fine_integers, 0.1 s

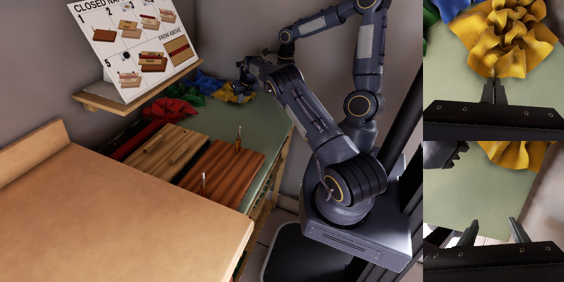R 402 -400 103, 0 0 -100, 34 -94 0, 60. L 553 -305 30, 27 -27 -92, -71 -71 0, 3. Base. Camera 161 797 680, 35 -71 -61, -89 -45 1
40201,-39966,10265,30939,5402,37,6003,55350,-30471,3015,27207,-11260,5395,295,0,0,0

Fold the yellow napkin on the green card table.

40171,-39975,10257,30938,5403,38,6003,54547,-28225,3915,26786,-12212,5196,485,-10,13,-2
